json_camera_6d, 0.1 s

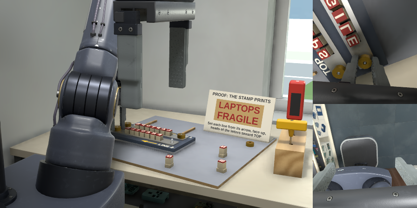R 1 -20 457, -1 97 24, -43 21 -88, 110. L -127 71 1311, -1 97 24, -90 10 -43, 24. Base. Camera 427, 1 -97 -24
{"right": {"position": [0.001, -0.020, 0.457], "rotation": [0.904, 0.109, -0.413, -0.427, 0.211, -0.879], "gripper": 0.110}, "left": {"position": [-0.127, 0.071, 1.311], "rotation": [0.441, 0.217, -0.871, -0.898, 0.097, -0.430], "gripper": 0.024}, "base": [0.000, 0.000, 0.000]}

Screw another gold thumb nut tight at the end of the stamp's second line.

{"right": {"position": [0.001, -0.020, 0.457], "rotation": [0.904, 0.109, -0.413, -0.427, 0.212, -0.879], "gripper": 0.110}, "left": {"position": [-0.127, 0.071, 1.311], "rotation": [0.394, 0.222, -0.892, -0.919, 0.085, -0.385], "gripper": 0.035}, "base": [0.000, 0.000, 0.000]}
